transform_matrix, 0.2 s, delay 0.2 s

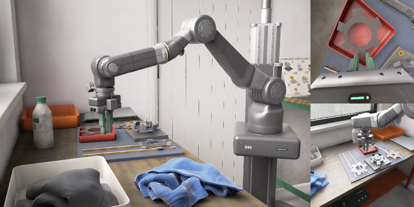R 475 -566 46, 0 0 -100, -91 41 0, 18. Camera 1455 -118 312, -95 -26 -16, -26 97 -1
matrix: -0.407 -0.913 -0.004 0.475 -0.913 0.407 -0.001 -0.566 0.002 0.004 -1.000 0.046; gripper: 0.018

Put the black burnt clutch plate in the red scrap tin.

matrix: -0.407 -0.913 -0.005 0.475 -0.913 0.407 -0.001 -0.566 0.003 0.004 -1.000 0.036; gripper: 0.000
